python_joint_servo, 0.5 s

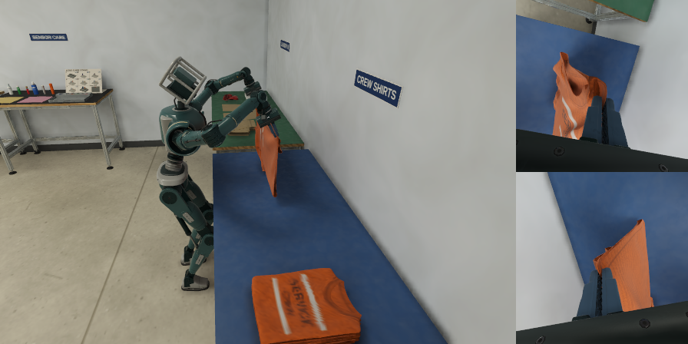R joints 126 55 -96 95 -84 92 -51, 513 -301 1219, 43 -1 -90, -90 -1 -43, 3. L joints 126 59 -95 95 -85 92 -55, 509 325 1220, 44 0 -90, 90 -1 44, 4. Torso joints 403. Base. Camera 236 -1674 1756, 12 87 -47, 99 -13 1
right.servo_j([2.200, 0.966, -1.682, 1.653, -1.470, 1.606, -0.897])
right.gripper.move(0.003)
left.servo_j([2.195, 1.026, -1.664, 1.650, -1.478, 1.614, -0.957])
left.gripper.move(0.004)
torso.move(0.403)
base.move(0.000, 0.000, 0.000)

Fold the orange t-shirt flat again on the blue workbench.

right.servo_j([2.239, 1.115, -1.714, 1.905, -1.253, 1.798, -0.768])
right.gripper.move(0.001)
left.servo_j([2.226, 1.176, -1.689, 1.899, -1.274, 1.826, -0.828])
left.gripper.move(0.001)
torso.move(0.404)
